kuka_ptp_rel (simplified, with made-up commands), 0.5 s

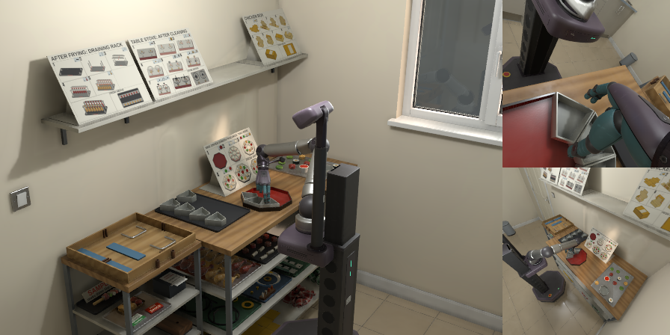R joints 67 54 63 82 -20 96 -127, 429 -178 71, 0 -1 -100, -58 82 -1, 89, tips 15 -6 124, 24 99 125, 6 99 125, -10 41 60, -22 40 54. Torso joints 608. Base. Camera -1193 2254 1406, 54 -76 -37, -82 -58 0

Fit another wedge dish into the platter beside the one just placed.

PTP_REL {A1 -10.06, A2 -0.66, A3 -4.34, A4 -4.27, A5 10.23, A6 -24.26, A7 33.34}
GRIP(88.1)
SET_thumb({thumb_x -0.1, thumb_y 1.5, thumb_z 0.0})
SET_ring({ring_x 0.1, ring_y -0.4, ring_z 2.0})
SET_little({little_x -0.4, little_y 0.1, little_z 1.0})
